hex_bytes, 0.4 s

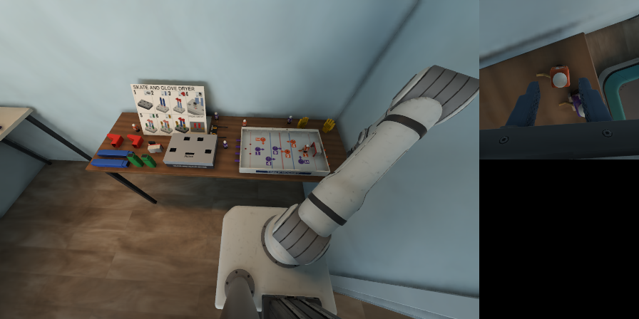R 590 735 415, 20 98 -7, -30 -1 -95, 44. Base. Head 3 58. Camera 1584, 0 85 53, 100 0 0

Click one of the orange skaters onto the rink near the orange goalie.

8017F3903800800800B64800800800800800
